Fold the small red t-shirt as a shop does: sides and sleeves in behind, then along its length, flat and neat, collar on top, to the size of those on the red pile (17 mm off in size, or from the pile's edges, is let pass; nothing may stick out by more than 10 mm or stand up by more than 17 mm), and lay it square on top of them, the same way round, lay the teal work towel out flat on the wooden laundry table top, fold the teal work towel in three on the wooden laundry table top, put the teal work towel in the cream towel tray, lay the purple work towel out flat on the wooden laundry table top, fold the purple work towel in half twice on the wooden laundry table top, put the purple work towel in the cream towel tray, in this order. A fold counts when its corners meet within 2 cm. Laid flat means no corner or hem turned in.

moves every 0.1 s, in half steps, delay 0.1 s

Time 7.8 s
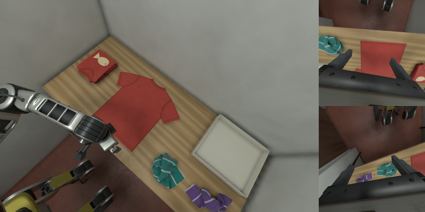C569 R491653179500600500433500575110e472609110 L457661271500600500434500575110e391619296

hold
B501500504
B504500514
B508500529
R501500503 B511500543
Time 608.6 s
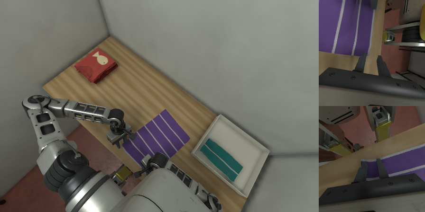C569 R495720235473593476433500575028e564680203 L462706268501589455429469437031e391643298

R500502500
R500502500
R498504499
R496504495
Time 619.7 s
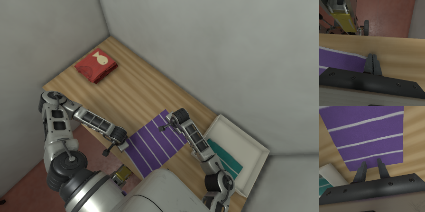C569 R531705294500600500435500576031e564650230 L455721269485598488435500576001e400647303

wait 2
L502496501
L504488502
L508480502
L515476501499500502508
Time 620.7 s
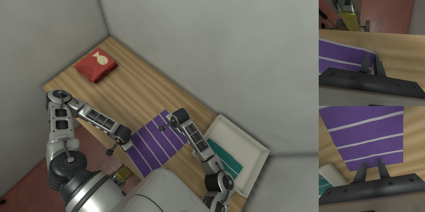C569 R531705294500600500435500576031e565650230 L462715269484598487435500576014e405648306

L540488489502500496500
L543490487505500494504
L542492484505500494500
L542494481505500494503
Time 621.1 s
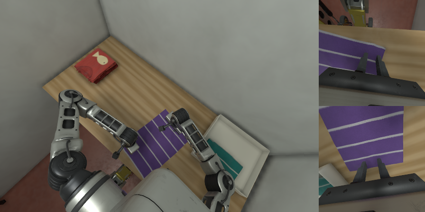C569 R531705294500600500435500576031e565650230 L470712267488599490435500576025e414652308

L540498480505500494500
L538500479505500494503
L535500480503500495500
L533500481503500495500
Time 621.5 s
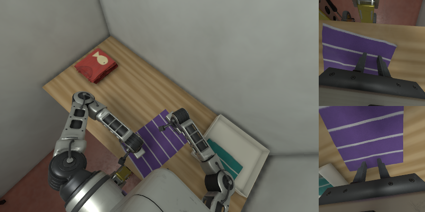C569 R531705294500600500435500576031e565650230 L479712262492599493435500576031e424657309

L530500482503500495500
L525500482505500496500
L522500484
L518500487502500496500
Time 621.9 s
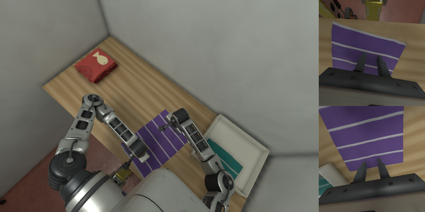C569 R531705294500600500435500576031e564650230 L484712259495600496435500576031e433661308

L511500492
hold
hold
hold
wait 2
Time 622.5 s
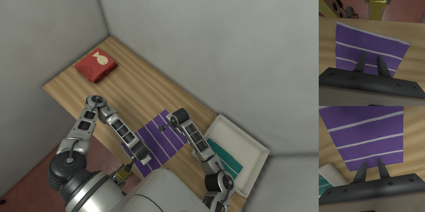C569 R531705294500600500435500576031e564650230 L487712257496600496435500576031e436663307

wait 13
R500506500 L500504500
R500514500 L502508501
R500520500 L501512498501500498500
R500524500 L501514498
R500528500 L501516498503500499500
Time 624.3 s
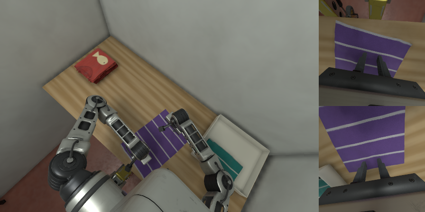C569 R531708294500600500435500576031e564651230 L487713257497600497435500576031e436663307

R502530501 L501518498503500499500
R502530501 L501518498502500496500
R500530500 L500516500
R500528500 L502516501501500498500
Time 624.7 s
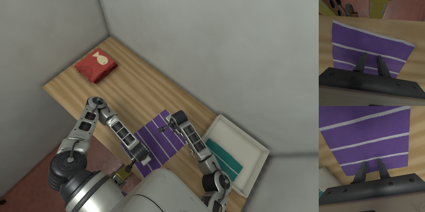C569 R531714294500600500435500576031e563654229 L487717256498600498435500576031e435665306

R502526501 L503516499503500499500
R503522499 L501512498
R500516500 L500508500501500498500
R500510500 L500506500
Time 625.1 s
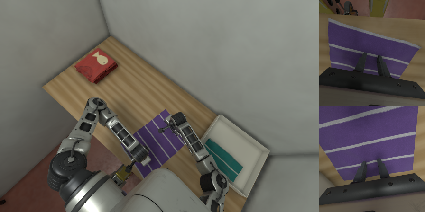C569 R531720294500600500435500576031e562656229 L488720256499600500435500576031e435666305

hold
R500500500
hold
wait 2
R500500500
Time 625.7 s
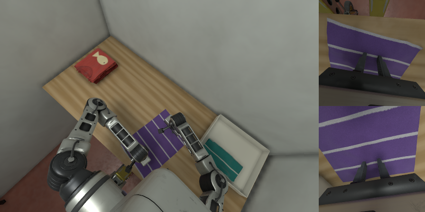C569 R531721294500600500435500576031e561656229 L488721256500600500435500576031e435666305

R500504500 L500502500
R500506500 L500506500
R500508500 L500508500
R500506500 L500506500
R500508500 L500506500
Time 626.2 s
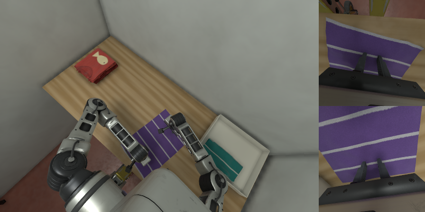C569 R531722294500600500435500576031e561657229 L488722256500600500435500576031e434666305

L500508500
R500506500
R500506500500500500497 L500506500500500500497
hold
hold
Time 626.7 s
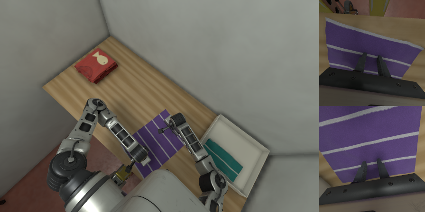C569 R531722294500600500435500576028e561657229 L488722256500600500435500576028e434666305

L500504500
R501506498500500500497 L500504500500500500497
hold
L499506502
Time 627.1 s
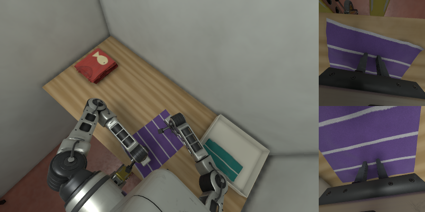C569 R531722294500600501435500576025e561657229 L488722256500600500435500576025e435666305

hold
R501506498497500501495 L500506500499500502496
R501508498
R500508500500500500500 L499506502500500500497
hold
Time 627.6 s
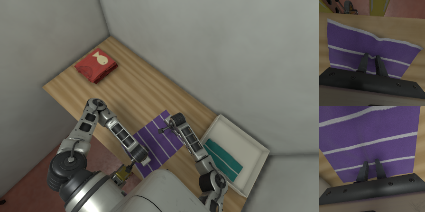C569 R531722294500600500435500576021e561657229 L488722256500600500435500576022e435666305

R500506500500500500495 L499506502500500500497
hold
hold
hold
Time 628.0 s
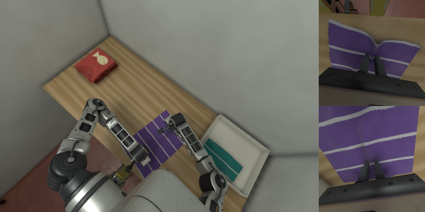C569 R531722294500600500435500576016e561657229 L488722256500600500435500576017e434666305

R500506500500500500495 L500506500499500502495
hold
hold
L500506500500500500500
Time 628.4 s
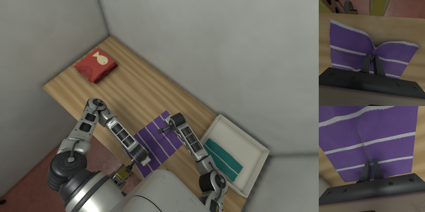C569 R531722294500600500435500576011e561657229 L488722256500600500435500576012e435666305

R500506500500500500497 L500506500500500500497
L500506500500500500497
L498506499500500500497
R501508498
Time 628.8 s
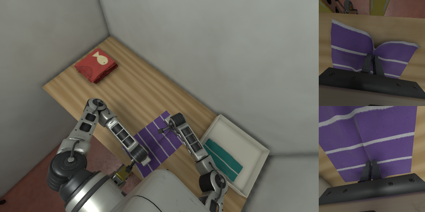C569 R531722294500600500435500576006e561657229 L488722256500600500435500576008e435666305

R501508498499500502497
R501506498
R500506500500500500504
R500508500
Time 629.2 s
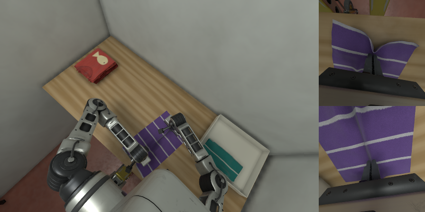C569 R531722294499600500435499576002e561657229 L488722256500600501435500576003e435666305

R501508498500500500497 L497506501499500502497
hold
R501506498
R501506498498500499505 L498508499499500502505
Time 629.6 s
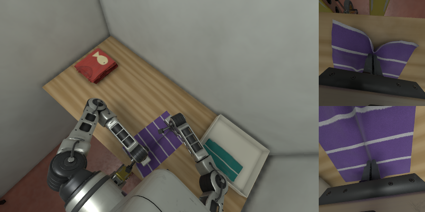C569 R531722294500600501435499576002e561657229 L488722256500600500435500576002e435666305

hold
R500508500 L498506499
hold
hold
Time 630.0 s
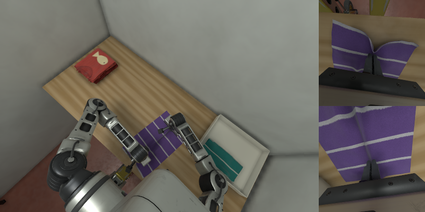C569 R531722294500600500435500576002e561657229 L488722256500600500435500576002e435666305

R501500498 L498500499
R501494498 L498492499
R500486500 L499484502498500499500
R502480501 L501478503
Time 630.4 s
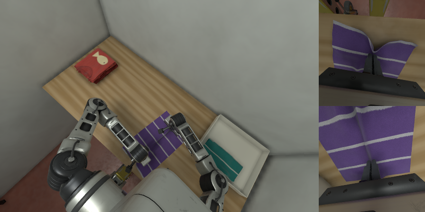C569 R531721294500600500435500576002e561656229 L488721256500600500435500576002e435666305

R502476501 L502476501
R502474501 L500474500
R501472503 L501472503499500502500
R500470504499498502500 L503470504498498504500
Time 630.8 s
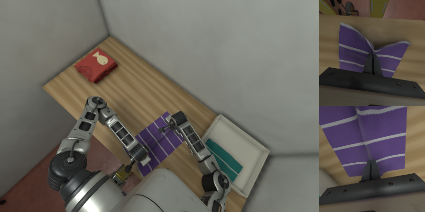C569 R532716294500600500435500576002e563654229 L488716257500600499435501576002e435664306

R502468505501498503500 L503468504500498504500
R501466507 L502466505500500504500
R503466508502500501500 L502466505499500506500
R500464509504500502500 L503466508499500506500
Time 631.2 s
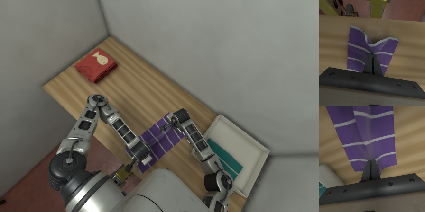C569 R532709295499600501434499576002e564651230 L488709258497600499434499576002e438661308

R501464512503498504500 L504464509500498504500e519474512
R501464514503498504500 L503464511503498504500e522460518
R499464520504496505500 L503464515504498505500e524452519
R496464525504494505500 L502466517505496507500e521450520
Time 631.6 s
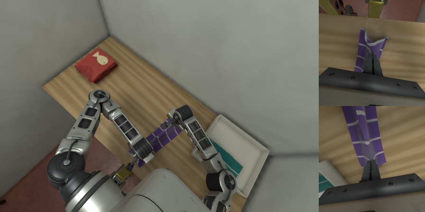C569 R532701298497600503434496575002e565647231 L489701260494600499434497575002e442656311

R490468531506494505500 L500466521505494507500e516448517
R489470535506494505500 L499470524506492505500e510448515
R487476534506494505500 L498476526506492505500e502456513
R487480534506494505500 L497480523506494505500e500466509
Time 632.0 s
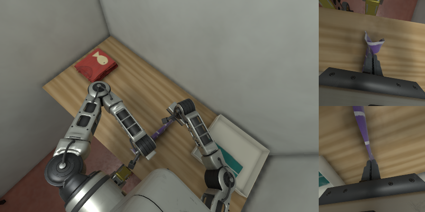C569 R530694304493600506431490572002e562643234 L489694264489599503431491572002e445644315

R483484532507492504500 L492484523506494505500e494472508
R481488533507492504500 L488488523504494505500e488474505
R479492532504494505500 L488492523503494506500e486482506
R479492532504496505500 L488492523504494505500e485486503
